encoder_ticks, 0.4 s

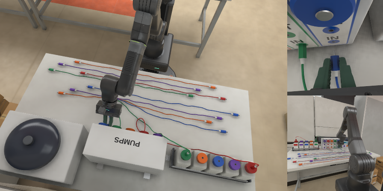R joints 6 39 83 9 26 -13, 678 -120 41, 53 1 -85, 0 -100 -1, 14. Torso joints 347. Base. Camera 967 61 972, -46 -4 -89, -20 98 6
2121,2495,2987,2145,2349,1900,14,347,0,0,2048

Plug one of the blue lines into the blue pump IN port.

2120,2504,2972,2139,2356,1899,0,347,0,0,2048
